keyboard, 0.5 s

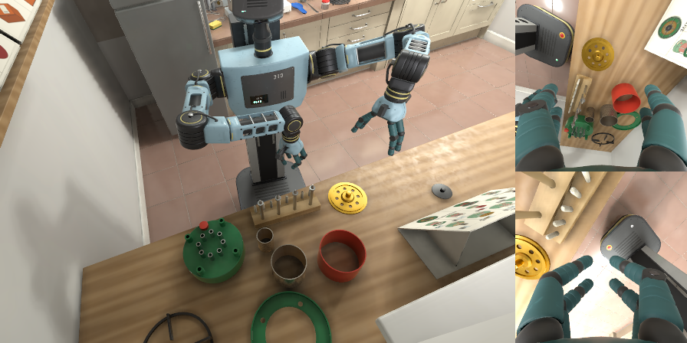R 62 790 676, 4 100 5, -82 0 57, 21, tips 19 -18 131, 19 19 131, -19 19 131, -19 -19 131. L 309 600 588, -16 98 -12, 61 0 -79, 112, tips 19 66 131, 19 -66 131, -19 -66 131, -19 66 131. Base. Camera 1650, -7 78 62, 100 9 0

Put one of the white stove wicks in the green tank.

B 19 57 -5.7
